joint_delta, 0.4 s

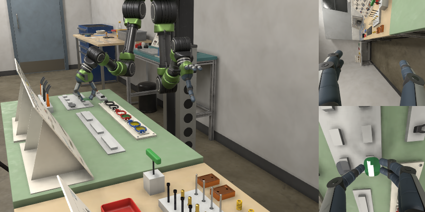R joints -44 19 100 -26 -88 -144, 495 109 927, 0 0 -100, -100 -2 0, 32, tips 0 -25 145, 12 24 147, -12 25 146. L joints 80 0 140 0 -108 0, 163 691 1087, 16 94 -31, -5 -31 -95, 126, tips 0 75 145, 12 -74 147, -12 -74 147. Torso joints 619. Base. Camera 862 1908 1429, -39 -87 -30, -91 41 -2

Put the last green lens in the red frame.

R395579426448450577486t500508498i500493499m500493498 Li500500500m500500500 B500500500
